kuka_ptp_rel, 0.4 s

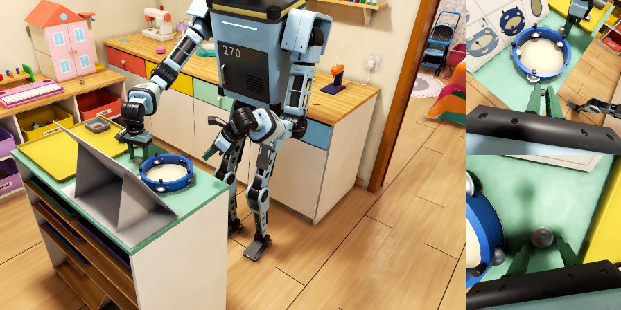R joints 56 10 -43 58 35 -89 8, 545 -161 792, 0 0 -100, 35 -94 0, 52. L joints 25 7 -4 105 43 -94 -49, 469 147 898, 28 -58 -76, -90 -43 -1, 11. Torso joints 505. Base. Camera 1280 901 1608, -66 -52 -54, -63 78 3

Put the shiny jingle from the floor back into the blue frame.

R: PTP_REL {A1 0.03, A2 -0.02, A3 0.00, A4 0.04, A5 -0.01, A6 -0.10, A7 0.02}
R: GRIP(37.0)
L: PTP_REL {A1 -0.01, A2 0.00, A3 0.00, A4 -0.08, A5 0.01, A6 0.03, A7 -0.03}
L: GRIP(0.0)
